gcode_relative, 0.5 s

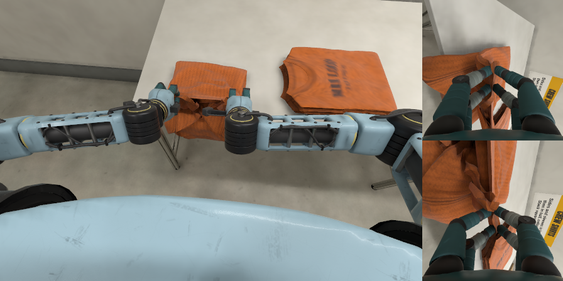R 462 -37 904, 78 0 -62, 62 0 78, 0, tips 19 -8 129, 19 9 131, -19 14 130, -19 -2 130. L 461 165 905, 78 0 -62, 62 0 78, 0, tips 19 9 132, 19 -6 132, -19 -9 131, -19 7 132. Base. Head 6 66. Camera 112 7 1389, 40 4 -91, 10 -99 0

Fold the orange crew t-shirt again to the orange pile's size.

T1 G91 G1 X-14.7 Y0.1 Z-41.8 A0.1 B-8.1 C0.1 S0.0
T2 G91 G1 X-14.2 Y0.0 Z-42.0 A0.0 B-8.3 C0.2 S0.0
